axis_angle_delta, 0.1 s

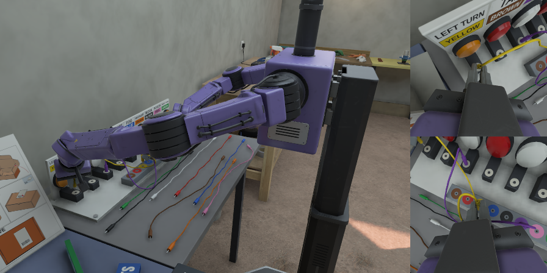R 559 87 83, 52 35 -78, 56 -83 0, 9. L 661 351 83, 41 -36 -84, -65 -76 0, 10. Base. Camera -36 1000 634, 33 -85 -40, -92 -38 4

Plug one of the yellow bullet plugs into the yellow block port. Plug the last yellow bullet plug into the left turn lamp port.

right position: 0.0 0.0 -0.2; gripper: 0.0
left position: -0.1 0.0 -0.2; gripper: 0.0
base: 0.0 0.0 0.0
